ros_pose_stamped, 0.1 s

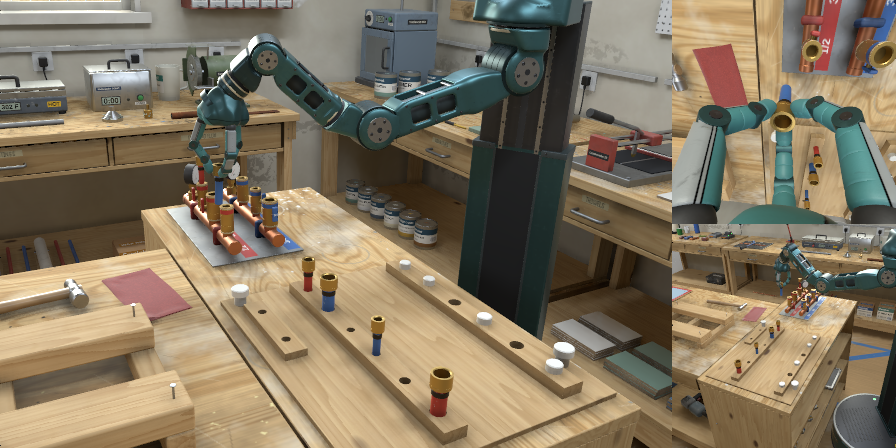R 549 -431 214, 6 -8 -99, -50 86 -10, 17, tips 0 -17 151, 14 8 151, -15 9 151. Base. Camera 1510 380 594, -81 -46 -37, -50 87 3
pose: {position: {x: 0.5485, y: -0.4314, z: 0.2142}, orientation: {x: -0.263, y: 0.963, z: -0.049, w: 0.019}}
gripper: {position: 0.0170}
thumb: {thumb_x: 0.0000, thumb_y: -0.0173, thumb_z: 0.1507}
index: {index_x: 0.0140, index_y: 0.0081, index_z: 0.1511}
middle: {middle_x: -0.0148, middle_y: 0.0085, middle_z: 0.1511}
base: {forward: 0.0000, left: 0.0000, turn_left: 0.000}

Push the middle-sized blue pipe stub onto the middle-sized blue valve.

pose: {position: {x: 0.5038, y: -0.4657, z: 0.2201}, orientation: {x: -0.216, y: 0.975, z: -0.050, w: 0.016}}
gripper: {position: 0.0292}
thumb: {thumb_x: 0.0000, thumb_y: 0.0142, thumb_z: 0.1301}
index: {index_x: -0.0237, index_y: -0.0134, index_z: 0.1161}
middle: {middle_x: 0.0232, middle_y: -0.0145, middle_z: 0.1171}
